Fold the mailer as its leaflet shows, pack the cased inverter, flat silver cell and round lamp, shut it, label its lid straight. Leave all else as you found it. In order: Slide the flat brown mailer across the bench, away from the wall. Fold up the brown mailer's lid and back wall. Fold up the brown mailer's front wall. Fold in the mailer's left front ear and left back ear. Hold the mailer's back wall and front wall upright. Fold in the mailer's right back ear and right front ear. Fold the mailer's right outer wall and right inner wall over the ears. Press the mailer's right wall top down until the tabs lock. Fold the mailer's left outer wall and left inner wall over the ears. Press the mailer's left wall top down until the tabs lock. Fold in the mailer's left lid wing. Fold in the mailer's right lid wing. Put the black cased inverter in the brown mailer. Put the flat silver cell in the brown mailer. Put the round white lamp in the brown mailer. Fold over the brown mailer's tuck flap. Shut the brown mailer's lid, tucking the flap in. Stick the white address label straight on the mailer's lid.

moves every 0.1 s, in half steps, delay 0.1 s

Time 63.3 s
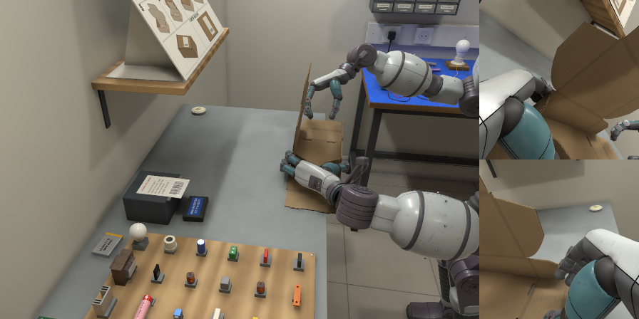C534 R569654553485574435403500522052t521522653i530594655m506594654e711650576 L554658484526525593596499473119t522521646i531362648m507363650e675655399

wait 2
Li499506502m500505501
Rt500498500i500504499m500501500 Lt497494501m500504501
Rt500483501i500521498m500512500
Rt499462496i500540491m500533495 Li498505502
Rt499446485i500555480m500552486 Lt497495501
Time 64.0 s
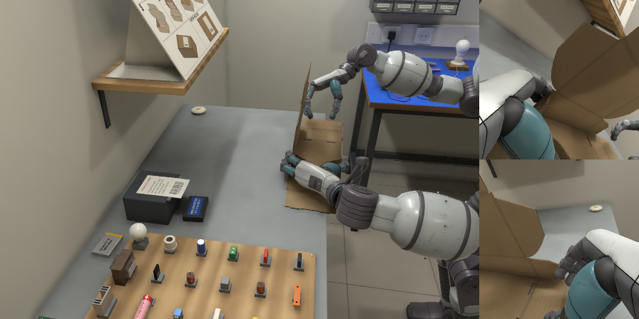C534 R569653553485574435403500522060t521518654i530600654m506596654e711650576 L554658484526525593596499473119t521521647i532362648m507363650e675655399

Rt499453480m500548482
Rt499470481i500522488
Rt501486487i500511492m500514491
Rm500509493
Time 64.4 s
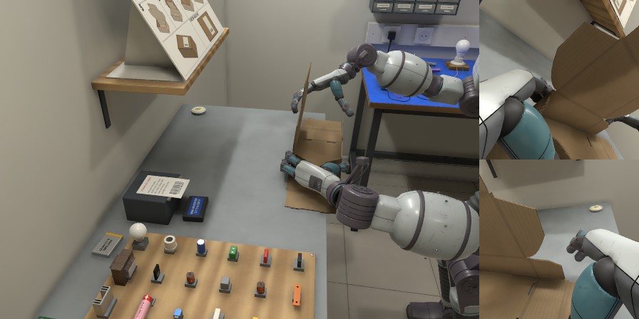C534 R569653553485574435403500522119t520461637i530653635m506651638e711650576 L554658484526525593596499473119t521521647i531361648m507363650e675655399

hold
hold
R502526492
R504546482500502500500 Lt497496501i499505502m499504501
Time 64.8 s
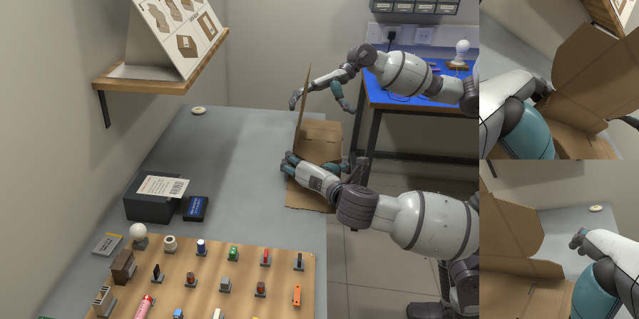C534 R569653553485574435403500522119t521456630i530660631m505660631e711650576 L554658484526525593596499473119t521521647i531361648m507363650e675655399

R499540455t500501500i500499501m500499501 Li499504502
R490514440500504500500t500502501i500498502m500498502 Lt497497501
R489498453t500506504i500495505m500495505
R496496484t500505504i500495505m500492508e495506481 Lm500503501
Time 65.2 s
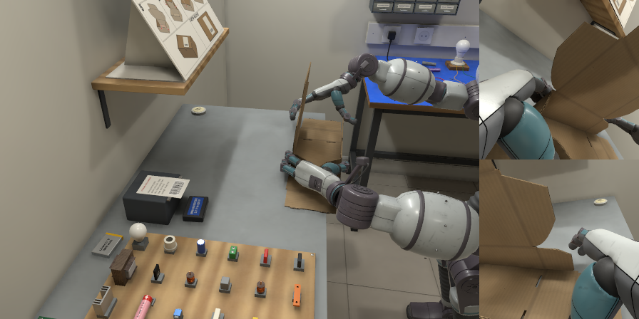C534 R568660545484574435403501524119t521456630i530659631m505660632e713652569 L554658484526525593596499473119t521521647i531360648m507363650e675655399

R501494503t500499500i500495505m500495505 Lt498497500
R501494505t500498498i500494505m500495504 Li499504501m500503500
R500494504500502500500i500492507m500494505 Lt498498500m499502500
R500496504i500490508m500491508 Lm499503500
